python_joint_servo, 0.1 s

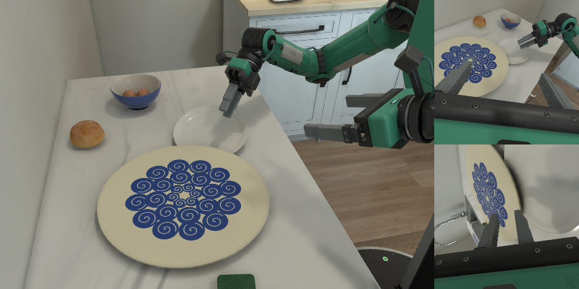R joints 13 45 -8 126 -113 67 78, 548 -237 100, 55 59 -59, -40 -43 -81, 26. L joints 39 39 -19 144 -111 74 17, 445 93 275, 47 -79 -39, -85 -53 4, 110. Torso joints 666. Camera 746 587 619, -17 -79 -60, -98 21 0
right.servo_j([0.233, 0.792, -0.136, 2.194, -1.973, 1.176, 1.366])
right.gripper.move(0.026)
left.servo_j([0.677, 0.679, -0.328, 2.515, -1.929, 1.291, 0.290])
left.gripper.move(0.110)
torso.move(0.666)

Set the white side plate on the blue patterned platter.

right.servo_j([0.167, 0.879, -0.037, 2.147, -1.788, 1.171, 1.198])
